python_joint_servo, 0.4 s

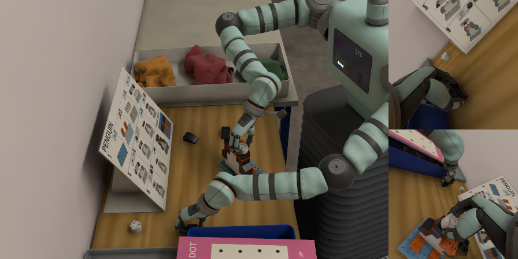R joints 86 36 -85 113 70 -89 116, 446 11 131, -1 0 -100, 97 25 -1, 24, tips 12 19 104, 21 55 105, 6 57 106. L joints 63 28 -53 49 67 -51 28, 668 155 16, 0 0 -100, -95 30 0, 26, tips 13 -19 104, 20 -58 105, 5 -58 105. Torso joints 267. Base. Camera 857 950 1083, -21 -73 -65, -94 33 -7
right.servo_j([1.503, 0.625, -1.488, 1.974, 1.214, -1.560, 2.031])
right.gripper.move(0.024)
right.move_thumb(0.012, 0.019, 0.104)
right.move_index(0.021, 0.055, 0.105)
right.move_middle(0.006, 0.057, 0.106)
left.servo_j([1.093, 0.488, -0.929, 0.853, 1.163, -0.885, 0.494])
left.gripper.move(0.026)
left.move_thumb(0.013, -0.019, 0.104)
left.move_index(0.020, -0.058, 0.105)
left.move_middle(0.005, -0.058, 0.105)
torso.move(0.267)
base.move(0.000, 0.000, 0.000)

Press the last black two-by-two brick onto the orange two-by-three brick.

right.servo_j([1.506, 0.643, -1.479, 1.998, 1.208, -1.548, 2.000])
right.gripper.move(0.009)
right.move_thumb(0.015, 0.043, 0.097)
right.move_index(0.019, 0.044, 0.101)
right.move_middle(0.005, 0.043, 0.101)
left.servo_j([1.090, 0.495, -0.930, 0.869, 1.158, -0.890, 0.506])
left.gripper.move(0.011)
left.move_thumb(0.015, -0.043, 0.096)
left.move_index(0.018, -0.043, 0.101)
left.move_middle(0.005, -0.048, 0.101)
